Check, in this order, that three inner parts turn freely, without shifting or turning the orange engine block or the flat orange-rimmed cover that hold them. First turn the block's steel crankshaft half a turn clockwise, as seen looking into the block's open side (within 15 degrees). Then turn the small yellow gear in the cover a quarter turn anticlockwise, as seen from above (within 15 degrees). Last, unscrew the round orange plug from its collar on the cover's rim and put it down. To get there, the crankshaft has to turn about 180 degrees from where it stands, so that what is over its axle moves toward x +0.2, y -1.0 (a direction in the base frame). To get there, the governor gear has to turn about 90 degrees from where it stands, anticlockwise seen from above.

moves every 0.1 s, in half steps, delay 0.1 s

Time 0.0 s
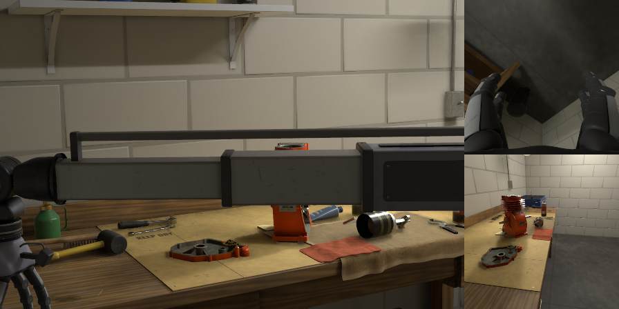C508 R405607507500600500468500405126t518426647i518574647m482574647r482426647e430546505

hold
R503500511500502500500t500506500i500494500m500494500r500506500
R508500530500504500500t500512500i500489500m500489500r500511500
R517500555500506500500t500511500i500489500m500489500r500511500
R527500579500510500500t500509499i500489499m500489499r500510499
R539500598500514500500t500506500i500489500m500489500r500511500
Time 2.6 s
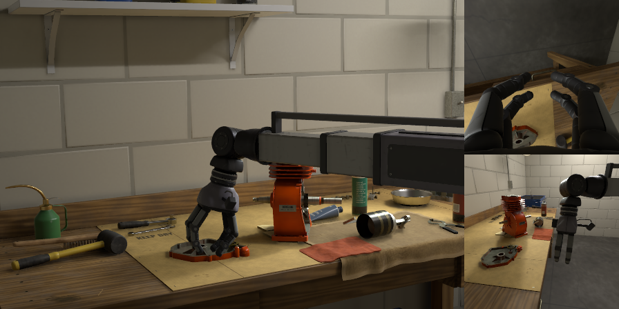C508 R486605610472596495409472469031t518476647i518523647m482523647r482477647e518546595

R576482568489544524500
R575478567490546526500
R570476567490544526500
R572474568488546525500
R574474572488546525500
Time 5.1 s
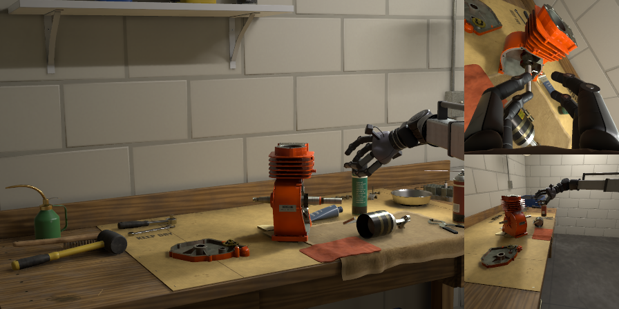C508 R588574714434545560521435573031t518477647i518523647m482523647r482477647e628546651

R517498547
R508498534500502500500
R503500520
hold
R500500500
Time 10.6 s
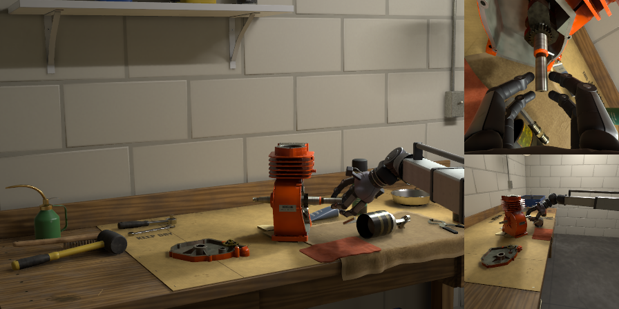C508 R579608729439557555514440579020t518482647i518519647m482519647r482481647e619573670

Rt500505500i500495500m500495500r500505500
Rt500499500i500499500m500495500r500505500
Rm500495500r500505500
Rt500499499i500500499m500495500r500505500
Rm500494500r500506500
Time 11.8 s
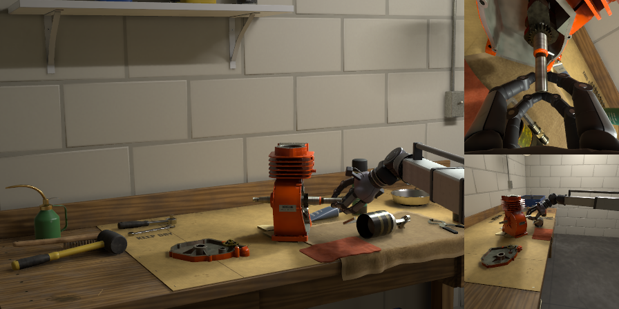C508 R579609729439557555514440579011t518486645i518514646m482505645r482495645e619573671

hold
Rt500529483
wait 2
R503500499492496507500
R503500499481492514500
R502502501468492521500
R501502498457492524500
R501502498452494524500
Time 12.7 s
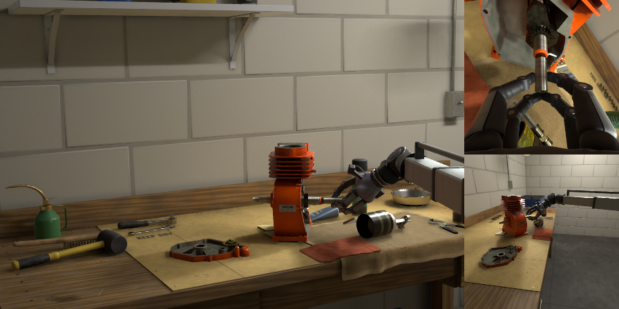C508 R579609729433558546516451586011t518486645i518513645m482505645r482495645e622573676

R502500497450494520500i500460474
R502498497449496517500
R502498497448498515500
R502496497448500510500t501527485i500463477m500465474r500535474
R504494497448500507500t501528484i500462476m500464473r500536473
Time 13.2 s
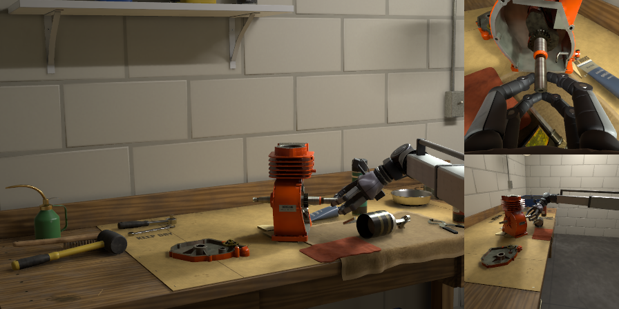C508 R578610728421560514518500598010t517486645i518513645m482505645r482495645e628573695

R503494499447498505500t501530483i499460474m500462471r500538471
R503494499448498503500i499460474
R503492499448496498500i499460474
R503492502449494497500
R503492502457492494500
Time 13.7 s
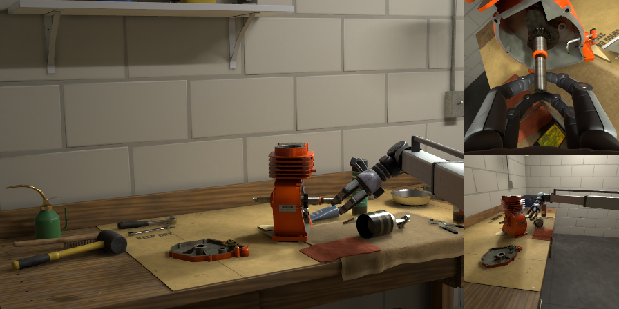C508 R578609726421559485516544589010t517486646i518513645m482505645r482495645e628573712

R504492505466492495500
R504494505481494496500
hold
Rt502530482i499460474
Ri499460474
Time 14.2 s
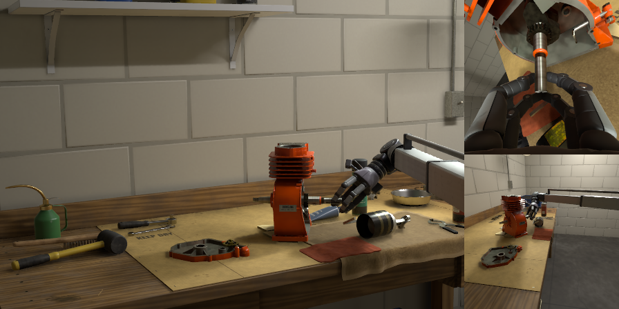C508 R579609726425558469514560579010t517486646i518513645m482505645r482495645e626573720

R501498498500500500500i499460474
Rt501530482i498460474
R500498500i498460474
Ri498460473
Rt501526486i499464479m500467477r500533477
Rt500511495i499484493m500485492r500515492
Rt500499500i500500501m500501500r500499500
Rt500499500i500501500m500502500r500498500
Rt500498500i500501500m500503500r500497500
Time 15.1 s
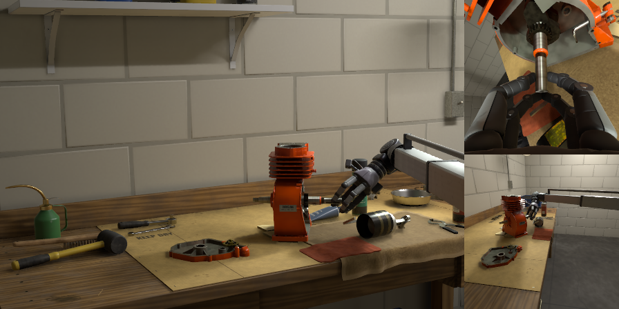C508 R579609726425558469514560579012t518486646i518514646m482506645r482494645e626573720

Rt500498500i500501499m500503500r500497500
Rt500496500i500503499m500505500r500495500
Rt500492500i500507500m500513501r500487501
Rt501494500i500508500m500513501r500488501
Rt501498500i500504501r500490501
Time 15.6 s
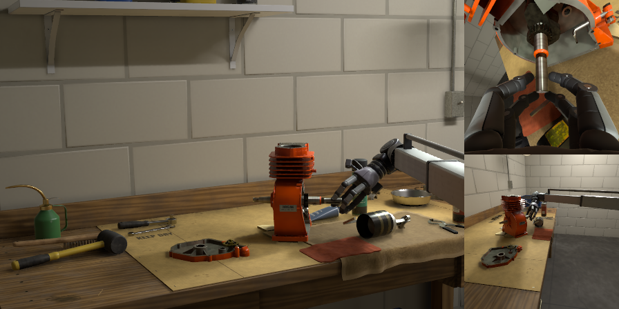C508 R579608726425558469514560579028t518478646i518522646m482517646r482483646e626573720

Ri500500501
R502500501510504503500m500501500r500498500
R502500501521508507500
R501500498535508511500
R500502500545508509500
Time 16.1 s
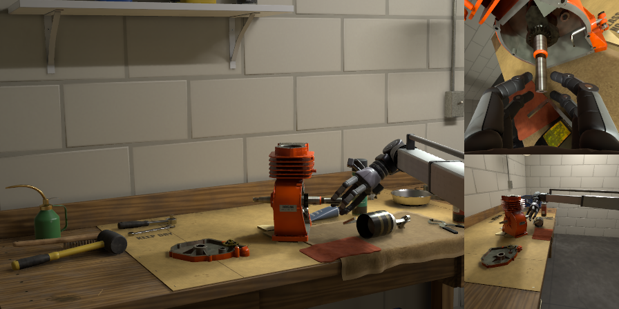C508 R579609726422558477515553584028t519478646i518522647m482522646r482478646e627573717

R500504500550508505500
R500502500552506502500
R499502502553502500500
R501500503553500495500
R501500503552500493500
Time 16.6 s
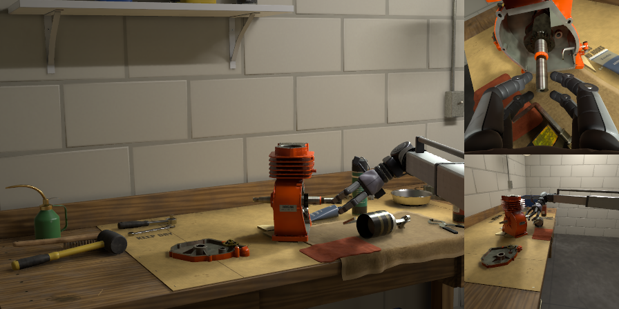C508 R579609728420559510517507598027t519478646i518522647m482522646r482478646e629573697

R500498500552502490500
R499498502549502486500
R500498500551502483500
R500498500550504480500
R501496498545508477500
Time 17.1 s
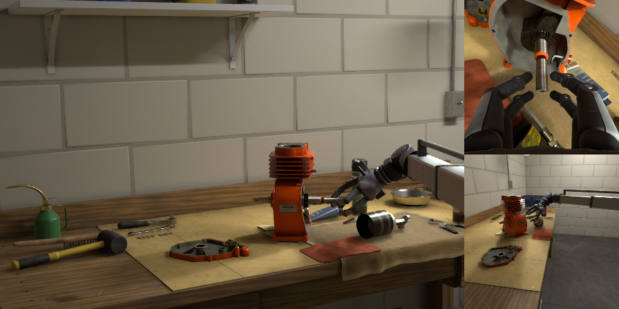C508 R579609729427558535516465592027t519478646i518522647m482522646r482478646e626573684

R500496500538510478500
R501496498530508480500
R500498500519506487500
hold
hold
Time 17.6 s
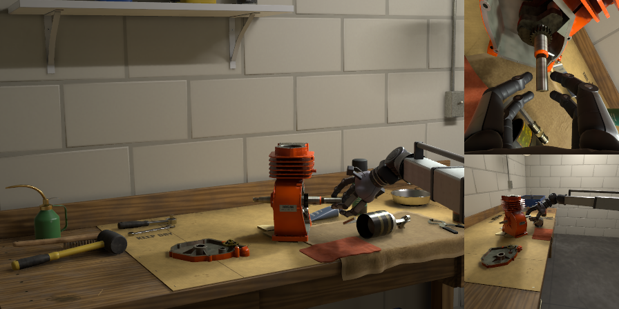C508 R579608729439557555514440578027t519478646i518522647m482522646r482478646e619573671

R500500500
Ri500497499m500499500r500501500
Rt500504500i500494499m500496500r500504500
hold
Rt500504500i500495500m500496500r500504500
Rt500504500i500496500m500496500r500504500
Rt500504500i500501500m500496500r500504500
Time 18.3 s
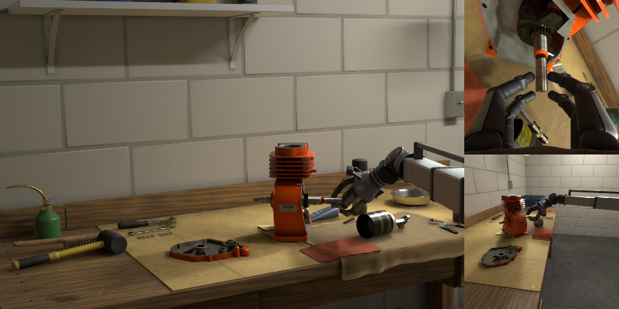C508 R579608729439557555514440579017t519483646i518517647m482517646r482482646e619573670

Rt500504500m500496500r500504500
Rt500499500m500495500r500504500
Rr500504500
Rm500495500r500504500
Rm500495500r500505500
Rm500495500r500505500
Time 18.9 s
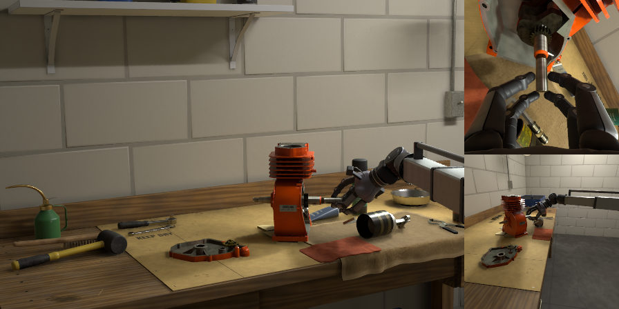C508 R579608729439557555514440579019t519483646i518518646m482510647r482489646e619573670

Rm500495500r500505500
Rm500496500r500505500
Rt500509497i500487496m500488494r500512494
Rt500501500i500499500m500498499r500502499
Rt500501499i500498499m500496498r500504498
Rt500513495i500481492m500479489r500521489
Rt500525487i500465480m500464476r500536476
Rt500530483i500459473m500459467r500542467
Ri500460474r500541468
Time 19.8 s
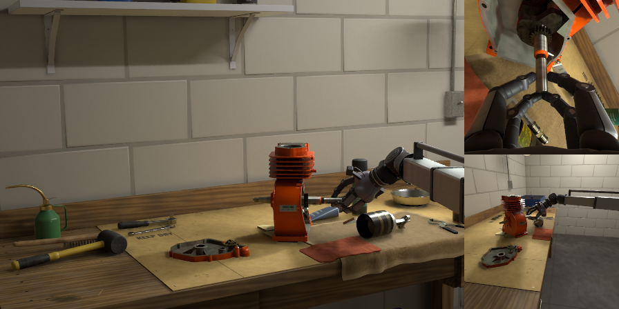C508 R579608729439557555514440579012t519486645i518514645m482504646r482495646e619573670

Rm500459468
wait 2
R500500500491496509500
R500502500478494515500
R502504501468492521500
R500504500459492523500
R500504500453494522500
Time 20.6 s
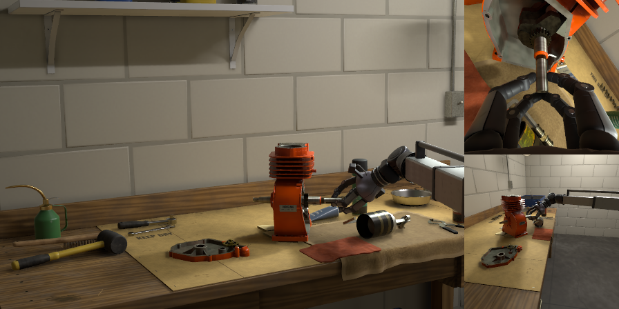C508 R579609729430558542516455588012t518486645i518514645m482504646r482495646e624573679

R501502498450496520500
R501502498449496517500
R501500498448498515500
R501500498448500510500
R501498498448500507500
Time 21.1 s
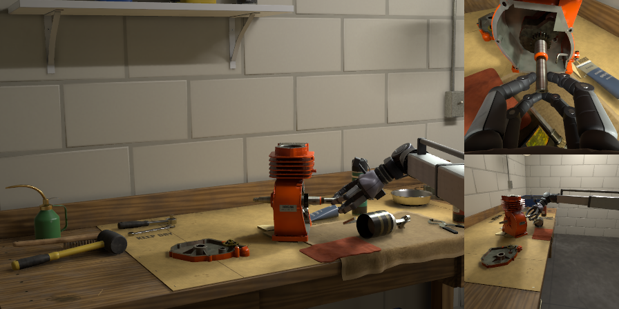C508 R579609728421559517518495598012t518486645i518514645m482504646r482495646e628573692

R501498498450498504500
R500498500449496501500
R502496501446494497500
R502496501448494494500
R502496501456492493500
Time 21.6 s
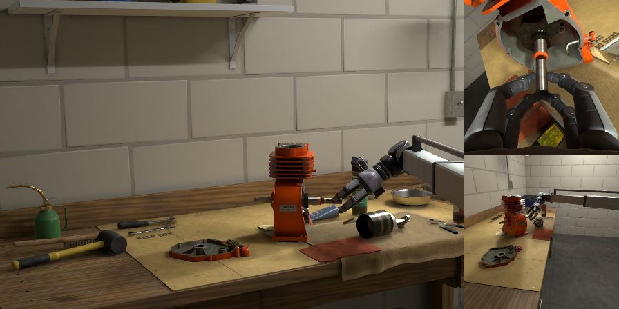C508 R579609727420558488516540590012t518486645i518514645m482504646r482495646e629573709

R501496503467492493500
R501498503481494496500
R502498501
hold
hold
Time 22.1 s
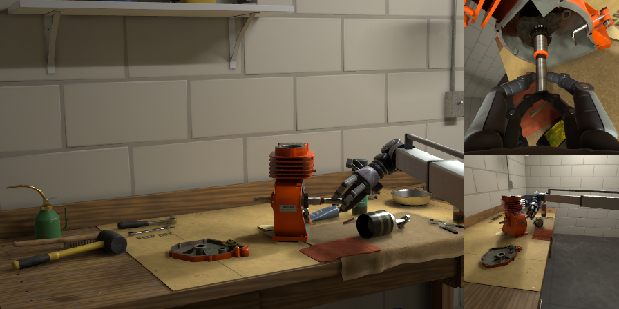C508 R579608726423557470514560579012t518486645i518514645m482504646r482495646e627573720

Rt500515493i500478490m500477487r500523487
Rt500499500i500499500m500499500r500501500
Ri500501500m500501500r500499500
Rt500499500i500501500m500501500r500499500
Rt500499499i500501499m500501499r500499499
Rt500498499i500502499m500502499r500498499
Rt500492500i500508500m500511500r500489500
Ri500509501m500514500r500486500
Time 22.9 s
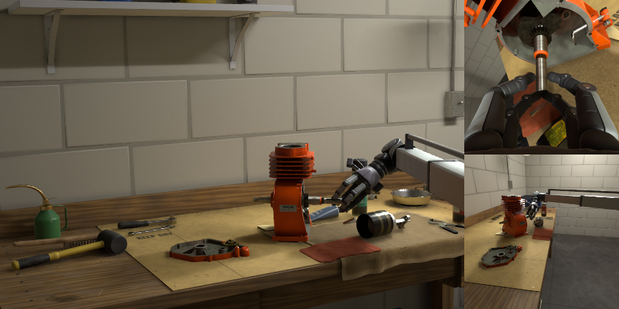C508 R579608726423557470514560579019t518482645i518518645m482508646r482492646e627573720

Rt500495501i500506501
Rt500500501i500501501
R500502500506502501500t500502501i500497501
R498502499516506504500
R499504497530508508500i500498500
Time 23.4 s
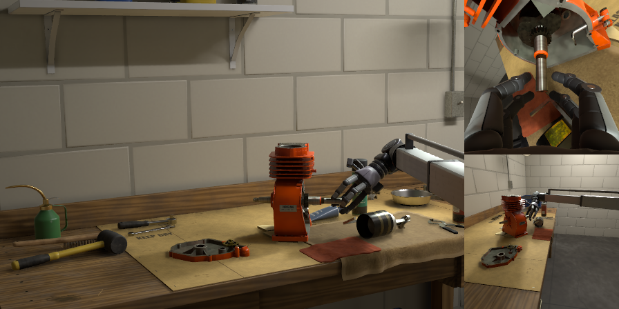C508 R579608726423557472514558580030t518477647i518523646m482521646r482478646e628573717

R499504497543508508500
R500504500550508505500
R500502500551506503500
R499502502553502500500
R499502502553500495500
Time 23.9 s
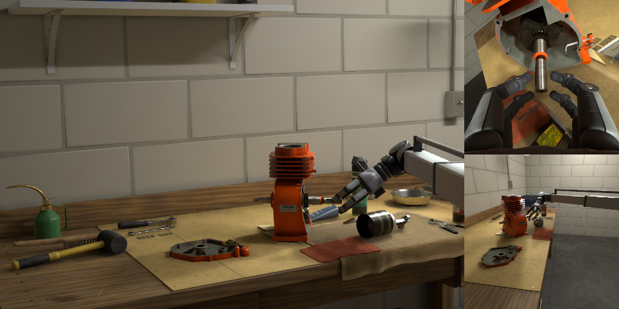C508 R579609727419558500517524596027t518478647i518522646m482521646r482478646e629573701

R499502502552502493500
R502500501551502492500
R502498501551502487500
R502498501550502485500
R500498500547504481500
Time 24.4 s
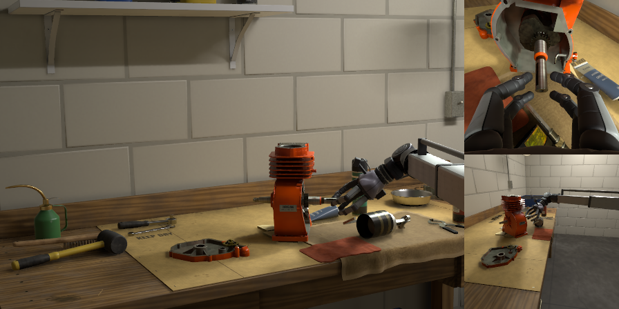C508 R579609728423559525517481597027t518478647i518522646m482521646r482478646e627573688

R500498500547506478500
R498496499542508478500
R499496497534508480500
R501498498522508485500
hold
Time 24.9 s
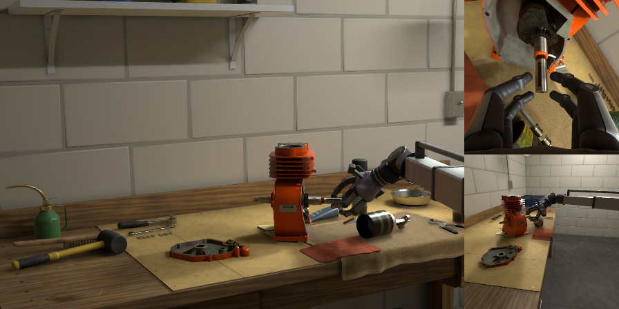C508 R579608729437557552514442580027t518478647i518522646m482521646r482478646e620573671

hold
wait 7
Rt500503500i500498500m500499500r500501500
Rt500505500i500496500m500496500r500504500
Rt500505500i500496500
Rt500505500i500496500m500496500r500504500
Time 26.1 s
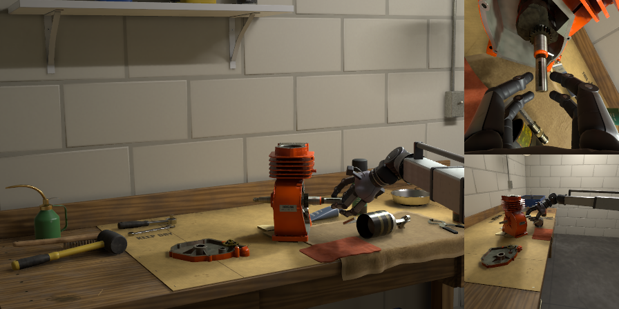C508 R579608729439557555514440579022t518482647i518520646m482520646r482480646e619573671

Rt500505500i500496500m500496500r500504500
Rt500503500i500496501m500496501r500504501
Rt500500499i500499500m500496500r500504500
Ri500501500m500495500r500504500
Rm500495500r500505500
Rm500495500r500505500
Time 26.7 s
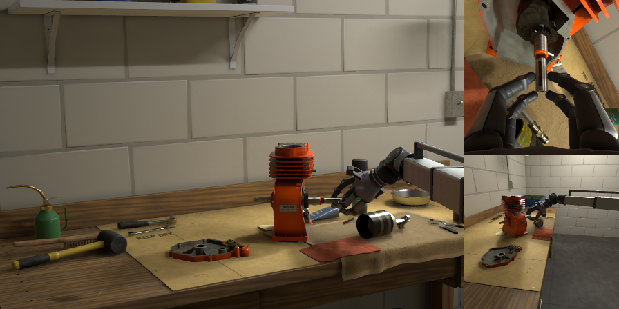C508 R579608729439557555514440579018t518484647i518517647m482513647r482487646e619573671

Rm500495500r500505500
Rt500499500m500495500r500505500
Rm500495500r500505500
Rt500504499i500493498m500494498r500506498
R500500500t500517493i500475489m500478487r500522487
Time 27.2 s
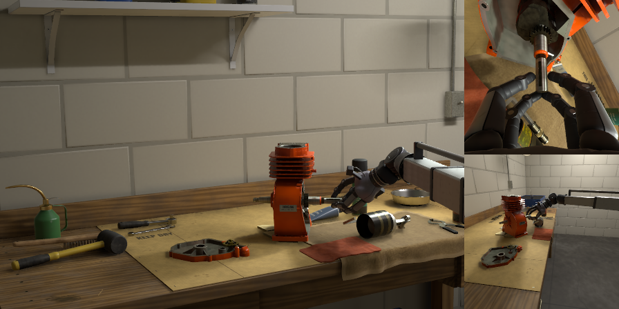C508 R579608729439557555514440579016t518484646i518516646m482506647r482493647e619573671

Rt500528486i500461477m500464474r500536474
Rt500530482i500458471m500460468r500539468
Ri500458472r500539470
hold
Rt500529483
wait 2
R500500500492496507500
R500502500480492516500
R500504500465490522500
R500504500454490525500
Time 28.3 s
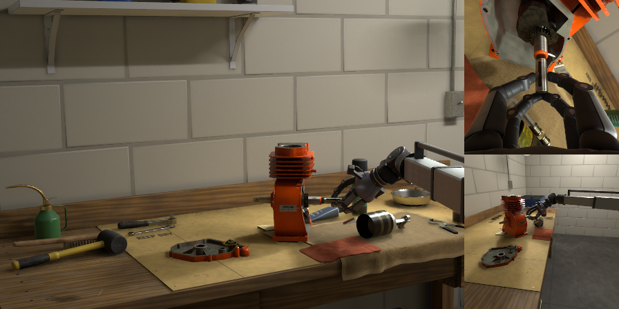C508 R579608729435557549515446583012t518486645i518514646m482504645r482495645e621573674

R500504500448494523500
R501502498445496520500t501528484i500461475m500463472r500536473
R499502497445498517500r500537473
R499500497442498513500r500536473
R501498498444498510500t501522489i500468483m500470480r500529481
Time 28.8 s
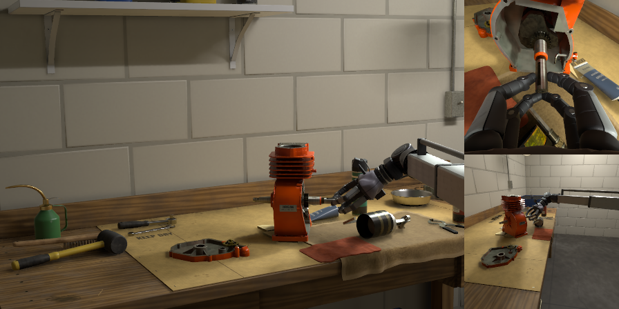C508 R578609728421559517518495598012t517486645i518514645m482504645r482495645e628573694

R501498498444498505500t501516493i499476489m500477487r500522488
R501498498451498502500t501514495i499480492m500481490r500518491
R500496500459498500500t501518492i499476489m500477486r500523487
R500498500475498500500t501521490i499472486m500473483r500527483
Rt501525487i499469483m500469479r500531480
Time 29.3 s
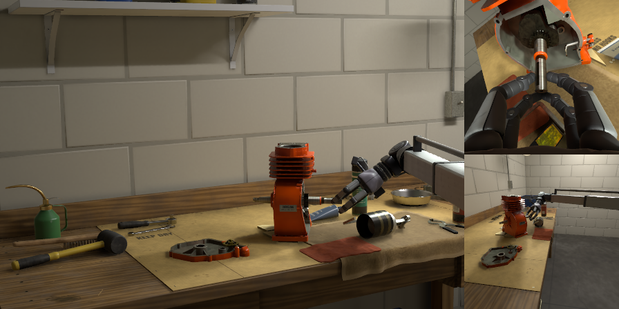C508 R579609727419558491516537592013t518485647i518513645m482505646r482495646e629573708

Rt501528484i499465479m500465475r500534475
Rt501530482i499462476m500462471r500537472
Rt501526486i499467481m500467477r500533478
Rt500510496i500486494m500486493r500514493
Rt500499500i500500501m500501500r500499500
Rt500498500i500501500m500501500r500499500
Rt500498500i500502500m500502500r500498500
Rt500498500m500502500r500498500
Rt500496500i500505500m500505500r500495500
Rt501493500i500510500m500514500r500487500
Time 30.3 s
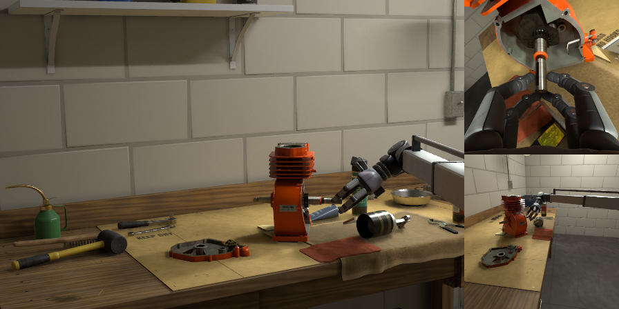C508 R579609727419558490516538591019t517482647i518516646m482508646r482492646e629573708

Rt501495500i500508501r500487501
R500500500t501499500i500504501
R502498501i500499501m500505501
R513492501502500505500i500498500
R530484501503500511500r500499500
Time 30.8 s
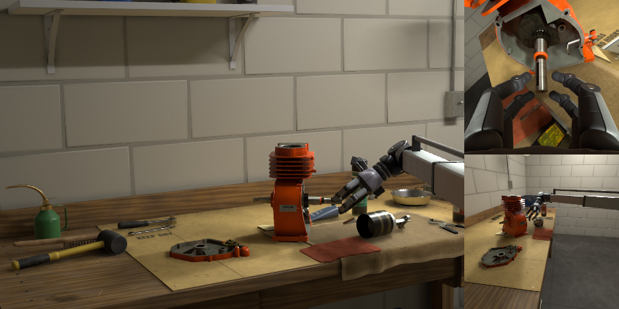C508 R579609727419558490516538591030t519477647i518524647m482521647r482479647e630573708

R546476500510502515500m500501500r500499500
R553472500518504517500
R548474497522504517500
R535478495523504513500
R525486496520504509500
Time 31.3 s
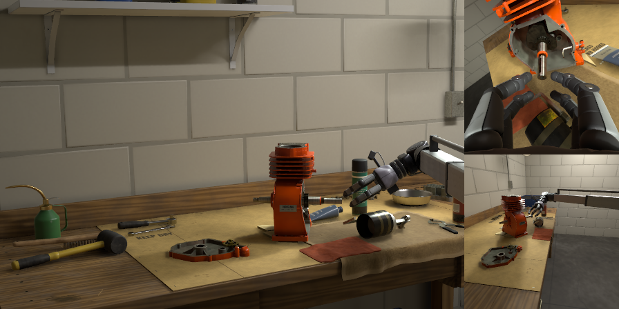C508 R589603727413549497513529595029t519478647i518523647m482522647r482478647e642573704

R516490495515502506500
R508494498
hold
R502500501
hold
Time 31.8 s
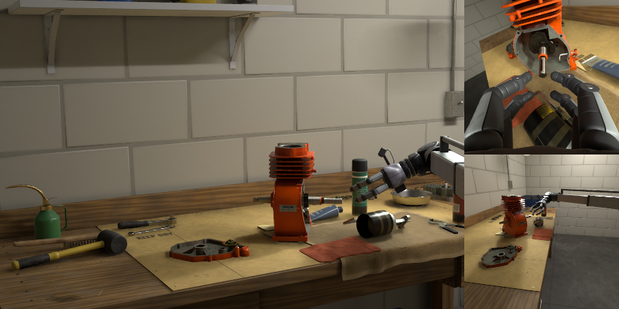C508 R593600726411544504514519597029t519478647i518523647m482523647r482478647e646573699

hold
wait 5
R500494500e499494497
R500482500e499480497
R500464500e499466497
R500450500e502456497
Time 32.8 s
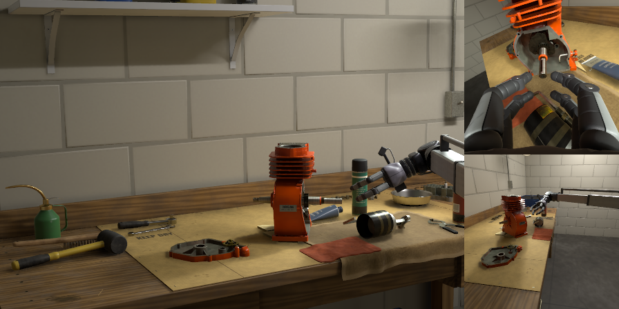C508 R593598726410544504514520597029t519478647i518523647m482523647r482478647e647569699

R500440500e504452497
R500442500501500498500e502454497
R500446500e502454497
R500446500e499452497
R500446500e501454498
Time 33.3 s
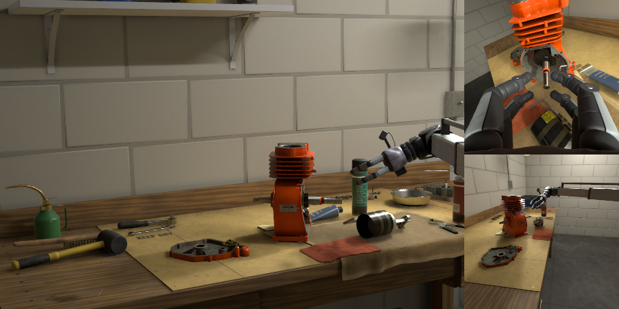C508 R593585726410543504513519597029t519478647i518523647m482523647r482478647e647557699

R500448500e499454497
R500458500e497454498
R500472500e497466498
hold
hold
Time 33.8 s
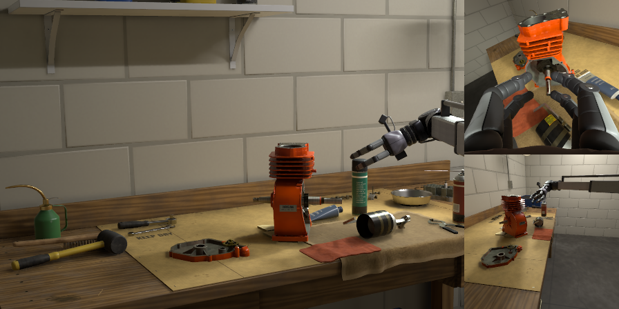C508 R593574726411545504514519597029t519478647i518523647m482523647r482478647e646547699

hold
hold
hold
R496502479t500495500i500505500m500505500r500495500
R492504457501500498500t500490500i500510500m500510500r500490500
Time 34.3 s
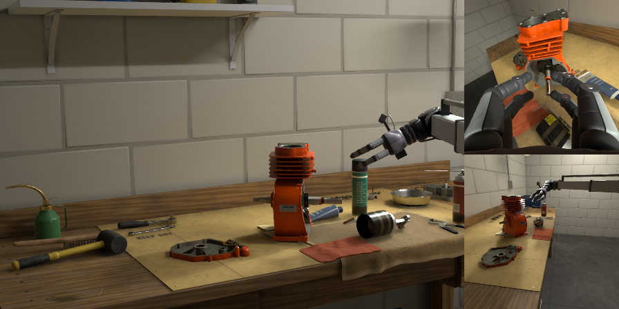C508 R593575725411545504514519597030t519477647i518523647m482523647r482477647e646547698

R485506429502498497500t500488500i500512500m500512500r500488500
R476512413504496493500
R466520398506494490500
R456528390509492484500
R450534389511490481500
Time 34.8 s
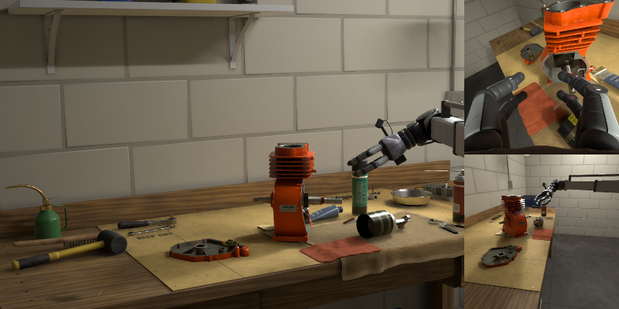C508 R587578705414550503512515598053t519465647i518535647m482535647r482466647e641547681

R444540391513486477500
R440548399516482472500
R435554408519478467500
R434556426521476463500
R437552444524472461500
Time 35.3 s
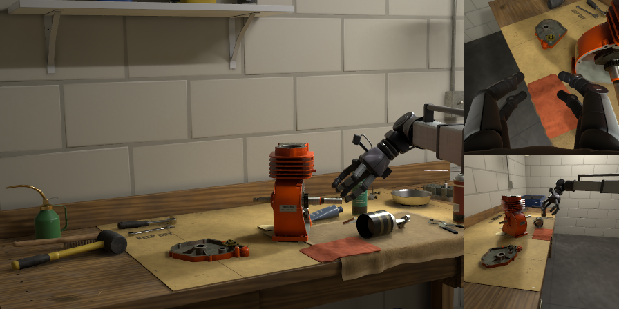C508 R572590679428569499499500600054t519465647i518535647m482535647r482465647e621548657

R439550466524470461500
R441544483525470464500
R438540500525470464500
R438534509525468464500
R435528521525468464500
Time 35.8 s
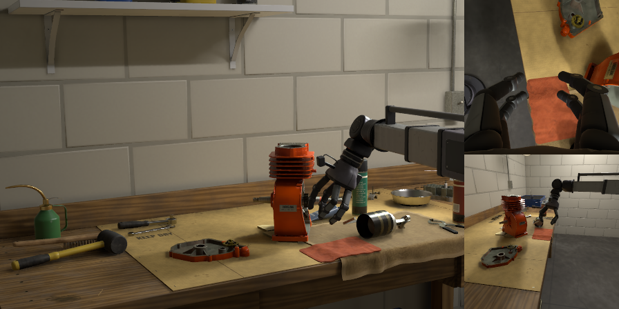C508 R557602673455589502470483594054t519465647i518535647m482535647r482465647e594547648

R432522526526466466500
R426518534526466466500
R425512536526466466500
R417508541528466467500
R415502542527466469500
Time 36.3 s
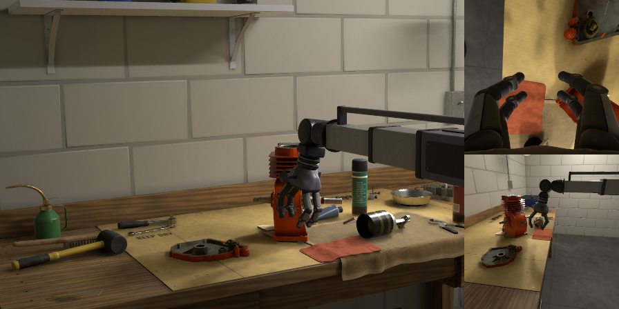C508 R539607682482597514437478575054t519465647i518535647m482535647r482465647e564547650

R408496540525464468500
R405490538525464468500
R398486534525464468500
R397484529527466469500
R403482521523468472500
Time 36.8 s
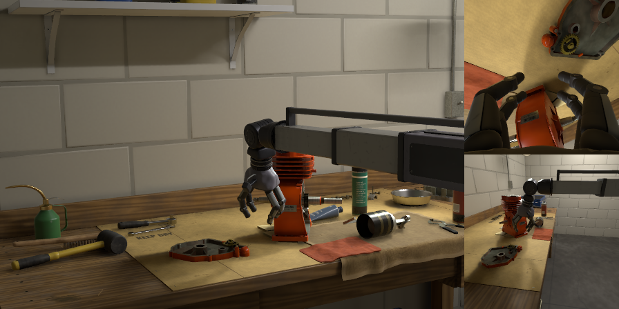C508 R516605692502594533413486546054t519465647i518535647m482535647r482465647e532547651

R414480514521472475500
R433480506516476479500
R449484501513482485500
R464488498509488489500
R477492496506492494500
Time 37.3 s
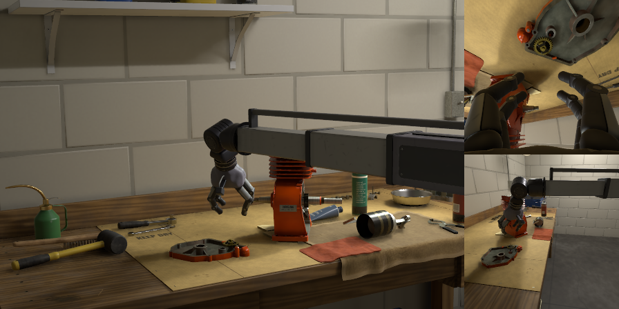C508 R498601695511587549403498525054t519465647i518535647m482535647r482465647e508547646

R488494498504494497500
hold
R502500501500500500500
hold
hold
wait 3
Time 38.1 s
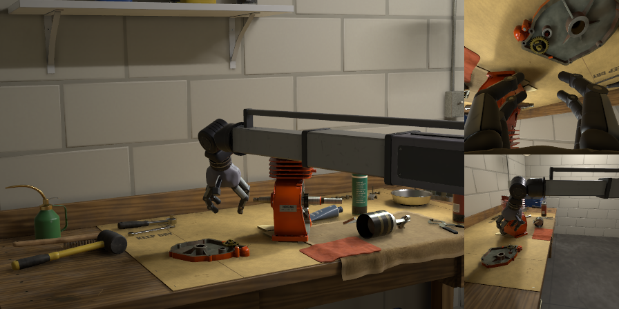C508 R496600695511585551402500522054t519465647i518535647m482535647r482465647e505547645

hold
R500502500
R500508500e498508499
R500522500e498522499
R500540500e499536502
R500554500e500546504
R500562500e501548507
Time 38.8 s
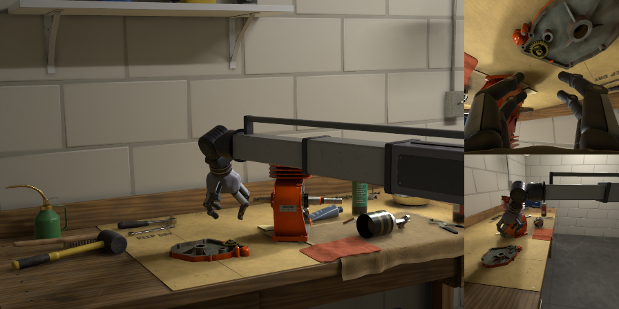C508 R496607695511586550402500522054t519465647i518535647m482535647r482465647e505554645

R500560500e499548506
R500556500e499548502
R500552500e498548499
R500544500e498546495
R500528500e498532495
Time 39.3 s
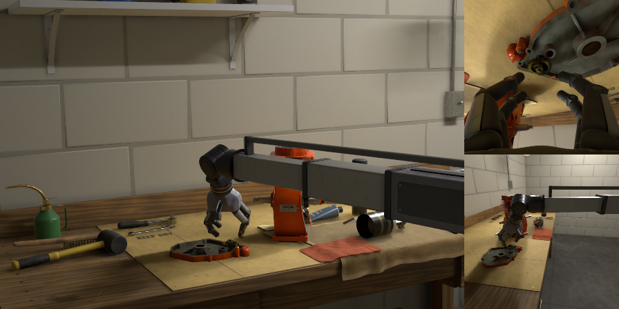C508 R496618695511586550402500522054t519465647i518535647m482535647r482465647e505564645

hold
hold
hold
hold
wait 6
R503500504498498499500
